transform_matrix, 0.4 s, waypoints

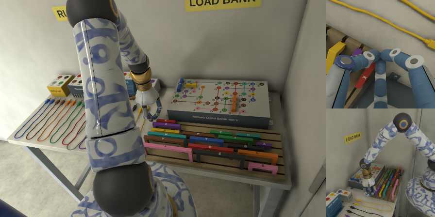R 473 135 27, -8 0 -100, 100 -1 -8, 3, tips 0 -10 147, 8 4 146, -8 5 146. Base. Camera -96 -185 645, 68 31 -67, 27 -95 -17
matrix: 0.015 0.997 -0.081 0.473 1.000 -0.015 -0.004 0.135 -0.006 -0.081 -0.997 0.027; gripper: 0.003; thumb: 0.000 -0.010 0.147; index: 0.008 0.004 0.146; middle: -0.008 0.005 0.146
base: 0.000 0.000 0.000

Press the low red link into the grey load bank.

matrix: 0.015 0.997 -0.079 0.473 1.000 -0.015 -0.002 0.091 -0.003 -0.079 -0.997 0.026; index: 0.008 0.005 0.146
